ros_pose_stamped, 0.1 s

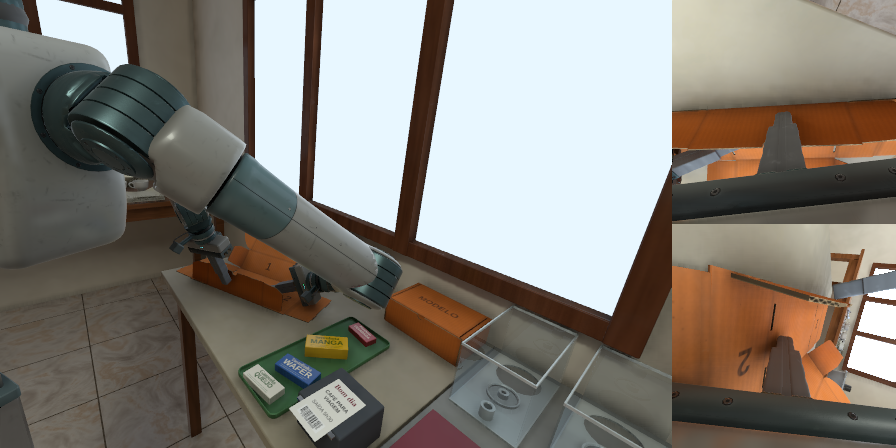R 566 -91 14, 1 90 -43, 0 43 90, 0. L 483 22 56, 35 -9 -93, 1 100 -9, 0. Base. Camera -207 -639 556, 87 38 -31, 42 -91 7
right_pose: {position: {x: 0.5661, y: -0.0914, z: 0.0144}, orientation: {x: 0.000, y: 0.846, z: 0.534, w: 0.003}}
right_gripper: {position: 0.0000}
left_pose: {position: {x: 0.4833, y: 0.0225, z: 0.0561}, orientation: {x: -0.005, y: 0.983, z: -0.045, w: 0.180}}
left_gripper: {position: 0.0000}
base: {forward: 0.0000, left: 0.0000, turn_left: 0.000}

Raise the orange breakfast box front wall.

right_pose: {position: {x: 0.5624, y: -0.0923, z: -0.0051}, orientation: {x: 0.001, y: 0.858, z: 0.514, w: 0.000}}
left_pose: {position: {x: 0.5137, y: 0.0301, z: 0.0549}, orientation: {x: -0.006, y: 0.989, z: -0.050, w: 0.138}}
